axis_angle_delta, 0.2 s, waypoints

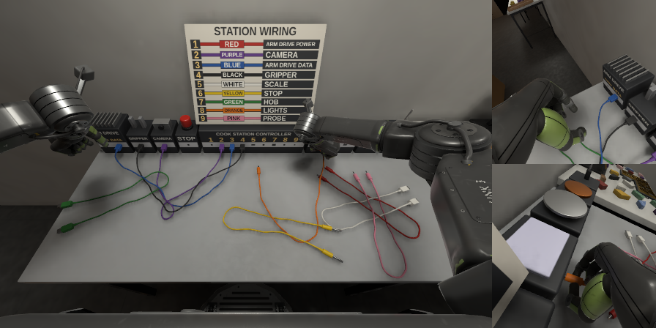R 603 -281 859, 29 0 -96, -2 -100 0, 0, tips 16 36 105, 18 57 108, 6 45 63, -10 42 56, -22 42 51. L 476 415 1028, 36 -4 -93, -8 -100 1, 16, tips 15 -25 124, 15 -69 125, 7 -44 74, -10 -40 65, -21 -39 59. Base. Head 0 51. Camera 97 1 1411, 62 0 -78, 0 -100 0

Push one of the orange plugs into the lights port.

right position: 0.6 0.1 0.1; rotation: -0.04 0.05 -1.00 1.0; thumb: 0.3 1.4 -0.7; index: 0.4 -1.6 -1.0; middle: 0.0 0.0 0.0; ring: 0.0 0.0 0.0; little: 0.1 -0.1 0.0
left position: 0.0 0.0 0.0; rotation: -0.91 0.40 -0.06 0.1; gripper: 1.6; thumb: 0.0 0.0 0.0; index: 0.0 0.0 0.0; middle: 0.0 0.0 0.0; ring: 0.0 0.0 0.0; little: 0.0 -0.1 -0.1
base: 0.0 0.0 0.0
